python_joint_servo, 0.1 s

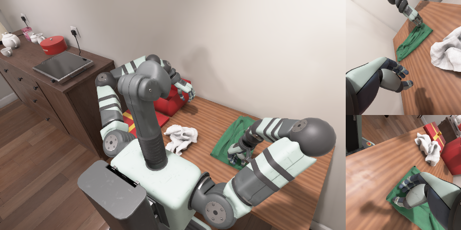R joints 146 30 27 129 20 -22 -89, 362 -145 35, -1 -28 -96, 0 96 -28, 25, tips 13 20 105, 18 58 105, 3 58 106, -11 59 102. L joints 126 53 69 97 57 -35 -109, 500 206 150, 9 2 -100, -26 97 0, 18, tips 13 -24 105, 18 -54 106, 3 -55 106, -11 -54 102. Torso joints 582. Base. Camera -204 -329 863, 54 50 -67, 59 -80 -11
right.servo_j([2.548, 0.518, 0.479, 2.259, 0.344, -0.392, -1.556])
right.gripper.move(0.025)
right.move_thumb(0.013, 0.020, 0.105)
right.move_index(0.018, 0.058, 0.105)
right.move_middle(0.003, 0.058, 0.106)
right.move_ring(-0.011, 0.059, 0.102)
left.servo_j([2.207, 0.933, 1.204, 1.694, 0.989, -0.606, -1.896])
left.gripper.move(0.018)
left.move_thumb(0.013, -0.024, 0.105)
left.move_index(0.018, -0.054, 0.106)
left.move_middle(0.003, -0.055, 0.106)
left.move_ring(-0.011, -0.054, 0.102)
torso.move(0.582)
base.move(0.000, 0.000, 0.000)

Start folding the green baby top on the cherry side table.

right.servo_j([2.525, 0.514, 0.474, 2.259, 0.337, -0.370, -1.564])
right.move_thumb(0.012, 0.020, 0.105)
right.move_ring(-0.010, 0.058, 0.102)
left.move_middle(0.003, -0.054, 0.106)
left.move_ring(-0.011, -0.055, 0.102)
